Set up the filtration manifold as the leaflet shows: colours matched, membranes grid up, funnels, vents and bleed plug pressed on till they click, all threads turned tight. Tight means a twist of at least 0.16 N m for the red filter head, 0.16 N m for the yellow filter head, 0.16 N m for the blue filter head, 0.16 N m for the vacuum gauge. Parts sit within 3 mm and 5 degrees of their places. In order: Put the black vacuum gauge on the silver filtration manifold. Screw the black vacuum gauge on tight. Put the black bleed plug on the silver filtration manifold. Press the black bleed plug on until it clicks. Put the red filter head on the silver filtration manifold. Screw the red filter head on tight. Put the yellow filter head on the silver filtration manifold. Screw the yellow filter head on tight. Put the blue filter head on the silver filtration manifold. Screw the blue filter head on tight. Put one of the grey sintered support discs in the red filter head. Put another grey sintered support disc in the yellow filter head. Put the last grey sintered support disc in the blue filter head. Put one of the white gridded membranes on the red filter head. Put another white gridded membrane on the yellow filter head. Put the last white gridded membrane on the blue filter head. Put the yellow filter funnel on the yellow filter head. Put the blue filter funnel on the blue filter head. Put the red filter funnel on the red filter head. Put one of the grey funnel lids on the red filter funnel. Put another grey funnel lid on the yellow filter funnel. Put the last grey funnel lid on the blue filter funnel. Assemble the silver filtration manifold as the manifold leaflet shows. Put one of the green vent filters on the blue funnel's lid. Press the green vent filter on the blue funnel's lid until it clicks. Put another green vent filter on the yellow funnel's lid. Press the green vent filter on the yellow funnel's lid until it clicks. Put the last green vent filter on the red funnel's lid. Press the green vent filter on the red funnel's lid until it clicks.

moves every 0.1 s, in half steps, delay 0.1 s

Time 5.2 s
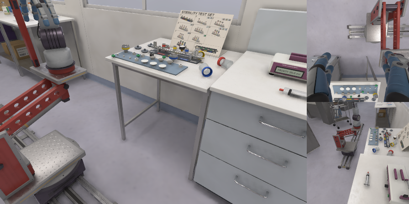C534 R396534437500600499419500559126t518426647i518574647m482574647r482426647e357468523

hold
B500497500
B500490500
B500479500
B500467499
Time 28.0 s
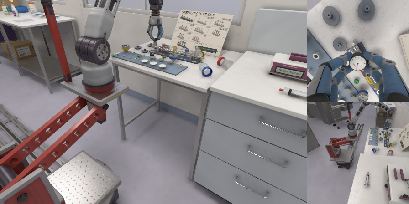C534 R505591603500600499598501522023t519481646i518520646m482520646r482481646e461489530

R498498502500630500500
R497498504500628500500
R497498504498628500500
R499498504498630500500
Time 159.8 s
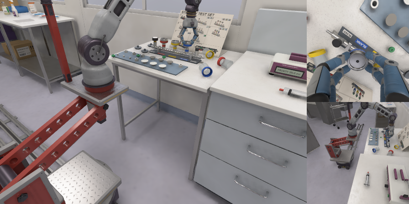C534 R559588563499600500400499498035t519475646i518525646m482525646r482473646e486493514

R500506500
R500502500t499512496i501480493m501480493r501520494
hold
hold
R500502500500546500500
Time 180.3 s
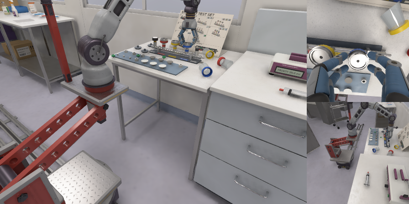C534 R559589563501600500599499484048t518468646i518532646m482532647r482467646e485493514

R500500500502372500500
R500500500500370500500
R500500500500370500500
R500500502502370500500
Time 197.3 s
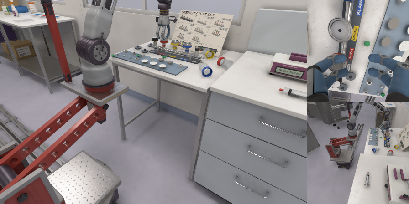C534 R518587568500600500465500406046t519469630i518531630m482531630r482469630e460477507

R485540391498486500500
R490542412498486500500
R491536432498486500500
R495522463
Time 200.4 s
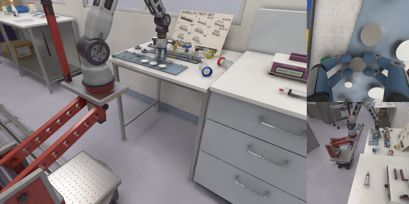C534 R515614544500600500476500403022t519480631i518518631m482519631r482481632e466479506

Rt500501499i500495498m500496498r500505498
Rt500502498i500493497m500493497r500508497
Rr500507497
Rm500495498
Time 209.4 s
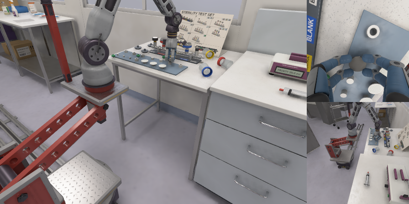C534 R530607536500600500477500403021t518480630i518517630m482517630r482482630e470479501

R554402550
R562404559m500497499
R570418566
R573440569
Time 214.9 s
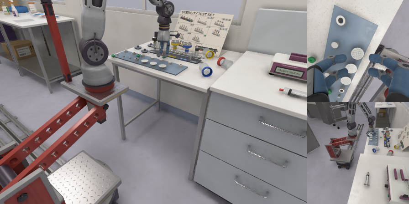C534 R516596517500600500477500403047t519469631i518531630m482531630r482469630e452471487

R500554502500522500500t500501500i500496499m500496499r500504499
R498574502500522502500t499500500i500499500m500499500r500501500
R500568500500514500500t500501500i500499500m500499500r500501500
R500558500t500503498i500496499m500496499r500504499
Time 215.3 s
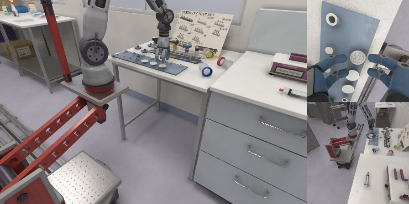C534 R516610517499600500465499406045t518469631i518530630m482530630r482471630e461474491

R500540500t500499501i500500501m500500501r500500501
R500520500t500502499i500497499m500497499r500503499
Rt500500501i500502501m500502501r500498501
hold
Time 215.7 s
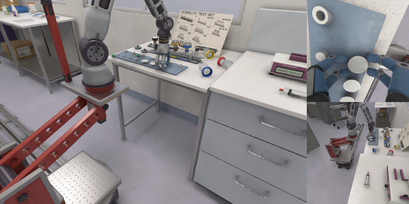C534 R516613517500600500465500406042t518470631i518529630m482529630r482472630e465475493

hold
Rt500503500i500499501m500498501r500502501
R500502500t500506500i500495500m500495500r500505500
hold
Rt500504500i500495500m500495500r500505500
Ri500495500m500495500r500505500
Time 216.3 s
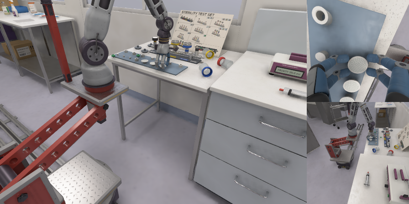C534 R516614517500600500465500406034t518476631i518525631m482525631r482475631e465475493

Rt500502500i500495500m500495500r500505500
Rt500497500i500495500m500500499r500500499
Rt500499499i500498499m500497499r500503499
R500500500t500501498i500496498m500494497r500506497
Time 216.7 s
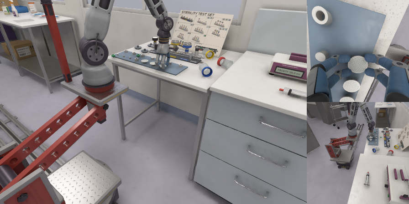C534 R516614517500600500465500406030t518475631i518522631m482524631r482476631e465475493

Rt500504498i500495497m500493497r500508497
hold
Rm500496499r500506498
Rt500501499i500497499r500505498
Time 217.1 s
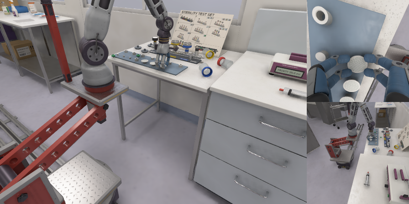C534 R516613517500600500465500406027t518477630i518520629m482521629r482479630e464475493

Rr500504499
hold
hold
R500484512500494500500
R500462528500488500500
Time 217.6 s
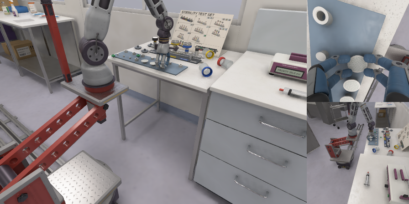C534 R516613517500600500465500406027t518477629i518520629m482521630r482479629e464475493

R502446555500482500500
R506442575500480500500t500500501i500498500m500498499r500503499
R507442596500480500500
R507440606502480500500
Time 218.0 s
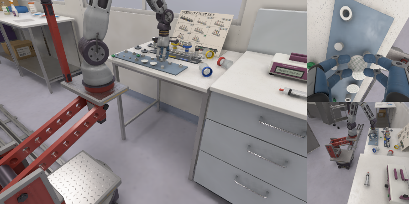C534 R517603529500600499476499403027t518477629i518520629m482520630r482479630e459474495

R508444614502482500500
R508448616502482500500i500498499m500497499r500504499
R508454618500482500500
R508458618500482500500
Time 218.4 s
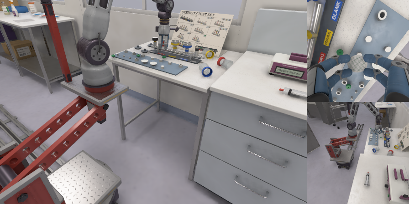C534 R519591554500600499491500400027t518477630i518520630m482520630r482479630e459476503

R508466620500482500500t500504499i500495498m500494498r500507498
R508472620502480502500i500495499
R508482614502480502500
R508492602502480500500m500494498
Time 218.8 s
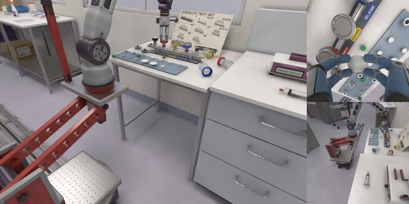C534 R520585576500600499503499400026t519478630i518520630m482520630r482479630e463482515

R505510579502482500500
R504524555502482500500t500502499m500495498r500506498
R502522529t500503499
hold
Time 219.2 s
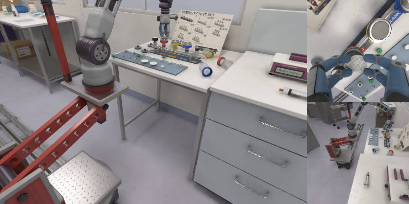C534 R521587590500600499515499401026t519478630i518520630m482520630r482479631e467487524

hold
hold
R502506500
R504510501500500498500
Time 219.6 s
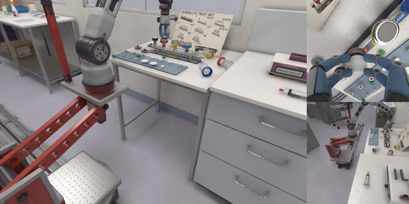C534 R521588591500600500515500401026t519478630i518520630m482520630r482479631e467487524

R504514501
R502510500
R500508502
hold
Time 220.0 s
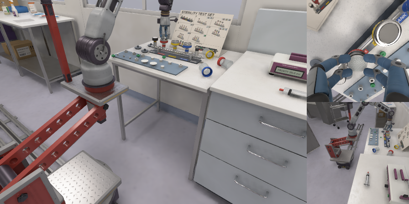C534 R522590591500600500515500401026t519478630i518520630m482520630r482479631e467488524

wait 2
Rt500502499i500496498
Rt500500499i500499499m500498499r500502499
Rt500495501i500505500m500505500r500496500
Rt500493500i500510500m500509500r500491500
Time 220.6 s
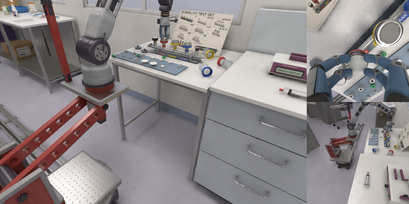C534 R522590591501600500515500401027t519477630i518520630m482520630r482479630e467488525

Rt500492501i500511501m500510500r500490500
Rt500496500i500509500m500509500r500493500
Ri500504500m500504500r500497500
Ri500501500m500501500
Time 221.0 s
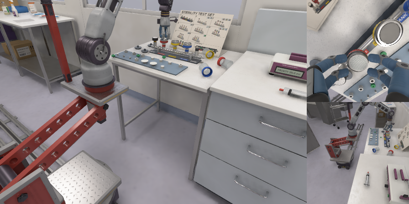C534 R522590591501600500515500401045t519470631i518531630m482531630r482470631e467488525

Ri500499500
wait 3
R499500504
R497500506
R497500508
R497500508
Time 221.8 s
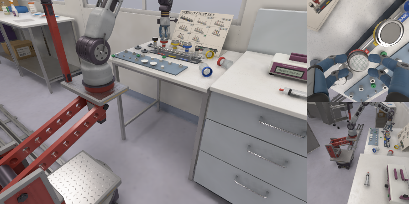C534 R521590592501600500515500401044t519470631i518530630m482531630r482470631e467488525

hold
R499500506
hold
hold
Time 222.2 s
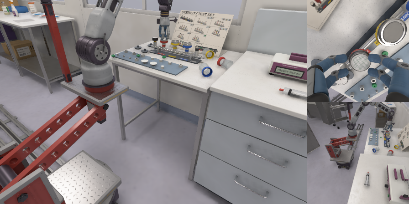C534 R521590593501600500515500401044t519470631i518530630m482531630r482470631e467488526

hold
R488486482500510500500t500498500i500501500m500501500r500499500
R475472460500518500500
R457468429500524500500t500499500
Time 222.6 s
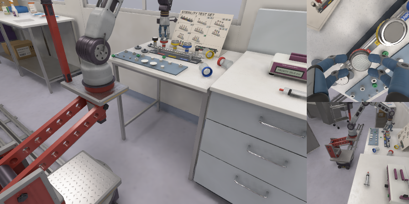C534 R520589591500600500511500401045t519469631i518530630m482531630r482470631e465486522

R446482410500526502500r500499500
R436494392500526502500
R433506386498526500500
R430518381498524500500
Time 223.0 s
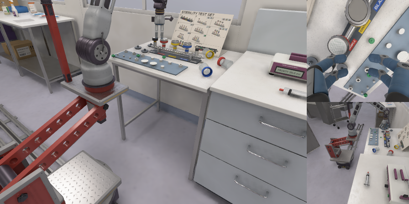C534 R509586573500600501494501400046t519469631i518531630m482531630r482469631e454475507

R430526381498524500500
R433532388500524502500
R437534398498524502500
R449536416498524502500
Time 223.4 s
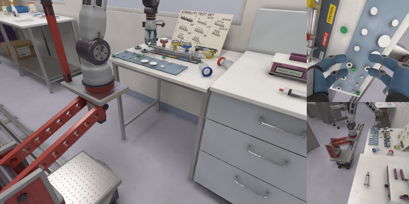C534 R495591549500600501477501403046t519469631i518531630m482531630r482469631e444470493

R460532436498524500500
R479520463500516500500
hold
hold
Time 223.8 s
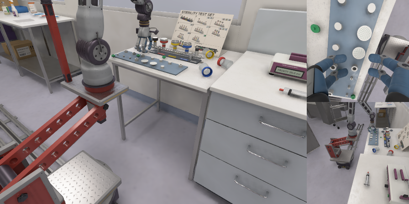C534 R488596538500600501464501407046t519469631i518531630m482531630r482469631e440469488

hold
R500526500t500499500r500501500
R500554498498500500500t500502500i500496499m500496499r500504499
R500572498t500501500i500499500m500499500r500501500
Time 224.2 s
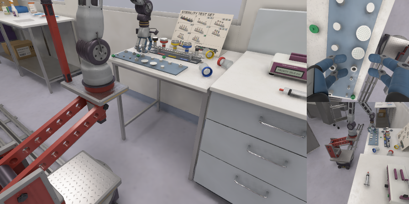C534 R488599538500600500464500407047t519468631i518531630m482531630r482469631e443470491

R500568498i500498500m500498500r500502500
R500556500i500501501m500500501r500499501
R498540500
R500520500r500499500
